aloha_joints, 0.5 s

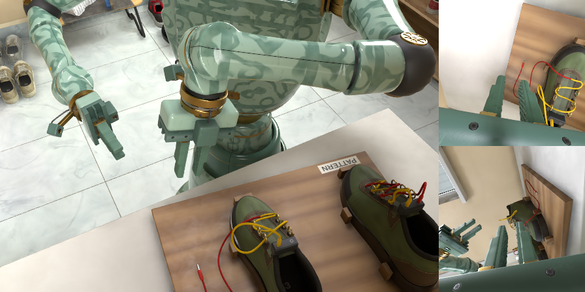R joints 21 61 -41 124 -63 7 24, 456 -139 143, 58 81 -11, -11 -5 -99, 14. L joints 108 23 -86 93 -125 105 77, 537 55 262, 27 -10 -96, -60 76 -25, 21. Torso joints 320. Base. Camera 973 256 862, -62 -21 -75, -33 95 1
[1.893, 0.402, -1.497, 1.621, -2.188, 1.835, 1.336, 0.19, 0.364, 1.067, -0.715, 2.156, -1.091, 0.128, 0.425, 0.13, 0.320, 0.000, 0.000, 0.000]

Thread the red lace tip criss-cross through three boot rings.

[1.936, 0.407, -1.591, 1.608, -2.110, 1.729, 0.694, 0.19, 0.365, 1.067, -0.716, 2.156, -1.091, 0.128, 0.426, 0.13, 0.320, 0.000, 0.000, 0.000]
